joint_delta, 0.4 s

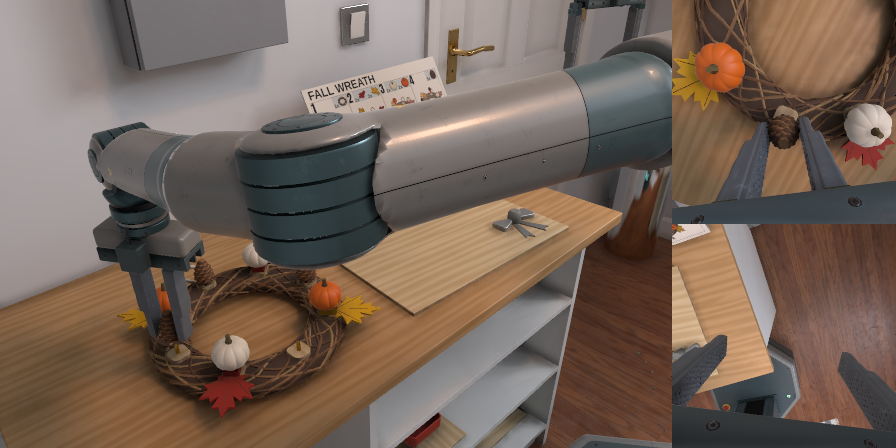R joints 99 55 -81 118 -78 102 -96, 513 -287 281, -1 0 -100, -34 -94 0, 128. L joints 80 83 -90 79 91 -80 -55, 485 717 85, 0 0 -100, -78 -63 0, 34. Torso joints 685. Base. Camera -156 850 576, 73 -48 -49, -57 -82 -5

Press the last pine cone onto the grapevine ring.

L498500499502498503502484 B500500500
